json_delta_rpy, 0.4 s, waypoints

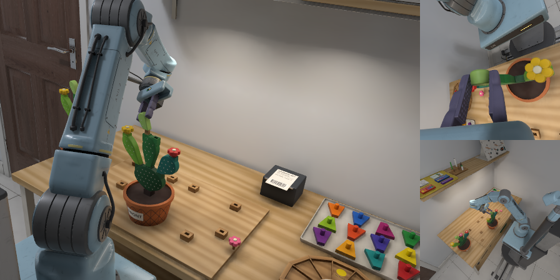R 403 142 1069, -77 -34 -54, 1 84 -54, 25. Camera -291 -461 1439, 79 44 -42, 52 -85 10

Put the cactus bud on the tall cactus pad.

{"arm": {"position": {"x": 0.1, "y": 0.4, "z": -11.0}, "grip": 0.22}}
